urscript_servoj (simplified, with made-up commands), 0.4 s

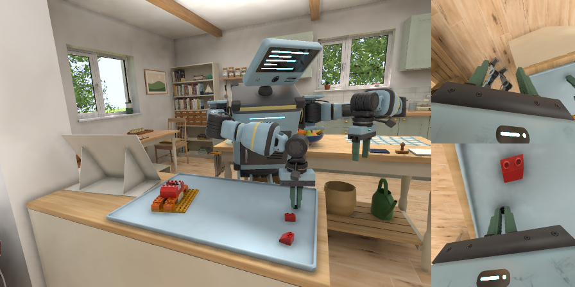R joints 118 1 -102 68 -85 79 -108, 546 39 27, 0 0 -100, -9 -100 0, 8. L joints 123 69 -85 124 -83 98 -89, 409 320 151, 1 1 -100, 57 -82 0, 60. Torso joints 395. Base. Camera 1280 -174 407, -98 -7 -21, -7 100 -5
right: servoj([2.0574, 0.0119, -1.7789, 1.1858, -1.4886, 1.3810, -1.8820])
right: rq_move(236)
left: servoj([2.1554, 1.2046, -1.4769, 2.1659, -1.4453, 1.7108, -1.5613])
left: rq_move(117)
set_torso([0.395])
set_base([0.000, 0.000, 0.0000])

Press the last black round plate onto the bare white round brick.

right: servoj([2.1663, 0.2363, -1.7332, 1.4593, -1.4476, 1.4502, -1.8318])
right: rq_move(254)
set_base([0.000, 0.000, -0.0004])
